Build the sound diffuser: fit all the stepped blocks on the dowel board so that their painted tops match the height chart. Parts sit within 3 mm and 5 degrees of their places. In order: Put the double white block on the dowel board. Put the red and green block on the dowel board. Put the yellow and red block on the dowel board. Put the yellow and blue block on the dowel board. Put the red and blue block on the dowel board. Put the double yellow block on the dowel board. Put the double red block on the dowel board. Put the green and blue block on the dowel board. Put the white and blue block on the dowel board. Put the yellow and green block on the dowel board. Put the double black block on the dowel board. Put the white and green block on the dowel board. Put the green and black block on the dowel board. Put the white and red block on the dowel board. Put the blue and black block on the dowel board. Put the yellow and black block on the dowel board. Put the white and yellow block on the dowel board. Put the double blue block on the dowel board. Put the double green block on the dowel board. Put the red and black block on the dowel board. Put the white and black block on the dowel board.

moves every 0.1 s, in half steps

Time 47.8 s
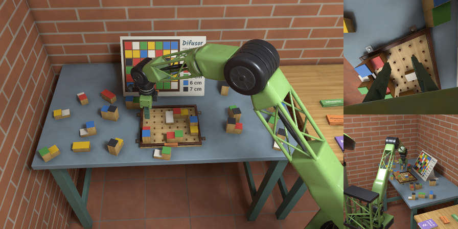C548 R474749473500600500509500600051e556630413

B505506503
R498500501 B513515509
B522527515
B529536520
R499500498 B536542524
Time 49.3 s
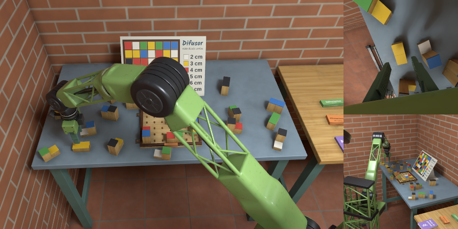C548 R401749438500600500493500600051e492630392

hold
hold
hold
R499526498
R499552496
R497570497
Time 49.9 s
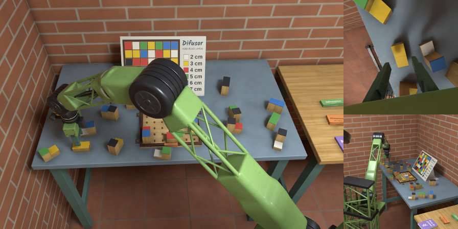C548 R401754438500600500493500600051e490632393

R499568498
R500560500
R500546500
R500522500
hold
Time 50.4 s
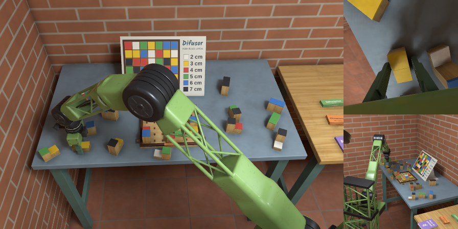C548 R401768437500600500493500600051e485638395

R500500500
R500500500500500500460
R500500500500500500460
R500500500500500500460
R500500500500500500464
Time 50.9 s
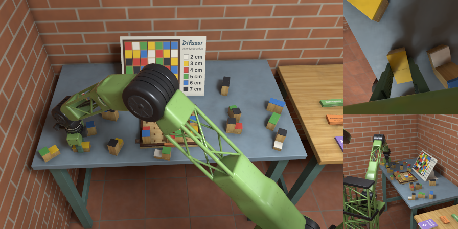C548 R401768437500600500493500600035e485638395

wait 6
R502500499
hold
hold
hold
R501478502
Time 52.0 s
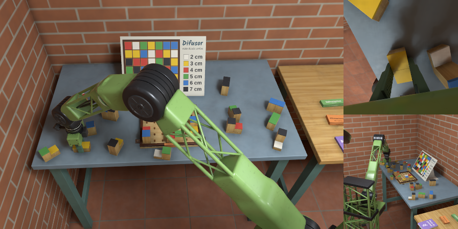C548 R401768437500600500493500600034e486638395

R501450502
R503414501
R510400505
R548420528
R584458554
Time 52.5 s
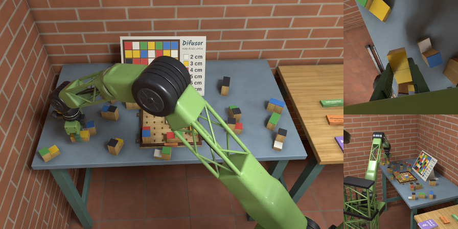C548 R405748440500600500493500600034e495628393

R603486566
R607494567
R607498567
R610500568501502497500
R607500567
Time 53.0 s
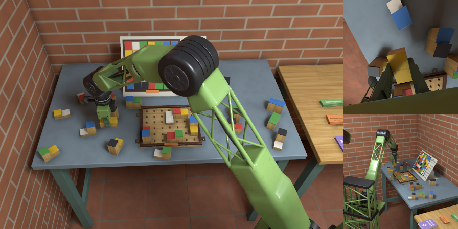C548 R431746456500600500493500600034e512618401

R607500567
R607500567500502500500
R607500567
R605510566
R597524562
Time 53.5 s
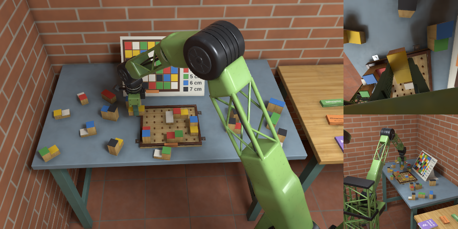C548 R463747475499600500495500600034e528613410

R576542548
R552554533
R525554517
R508542506
R499524498
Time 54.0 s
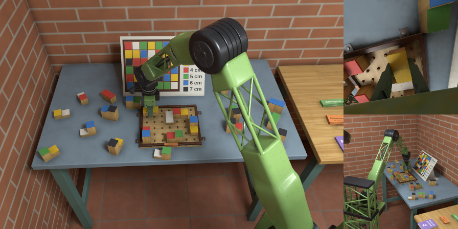C548 R475760482500600500495500600034e531617419

hold
R500498500500502500500
hold
R500500500
hold
R499504498
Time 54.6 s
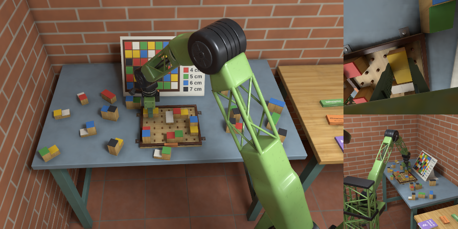C548 R475760482500600500495500600034e530617419

R499510498
R497512499
R498512501
R500510500
R500510500
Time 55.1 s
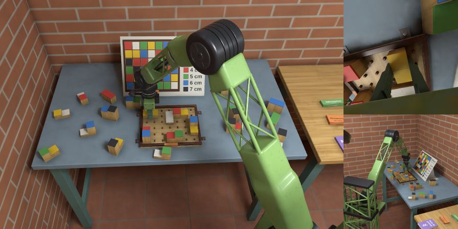C548 R475763482500600500495500600034e529618420

R500512500
R500510500
hold
hold
R500502500500500500510
